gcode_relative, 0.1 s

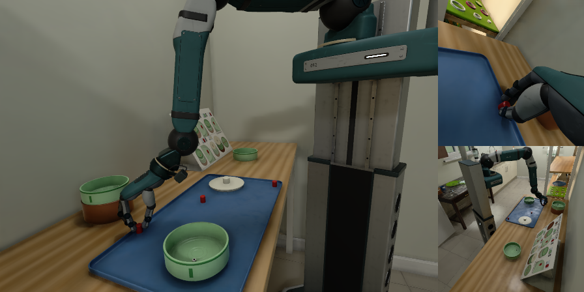R 552 -267 28, 7 -4 -100, 86 -50 8, 11, tips 15 32 125, 24 57 127, 7 59 126. Base. Camera 718 252 327, -64 -74 -22, -75 66 -5

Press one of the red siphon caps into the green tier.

G91 G1 X-0.3 Y0.0 Z0.2 A0.0 B0.0 C0.0 S0.0
M100 (thumb) 0.9 5.6 -2.0
M100 (index) -0.4 -2.6 -0.4
M100 (middle) -0.5 -2.8 -0.7
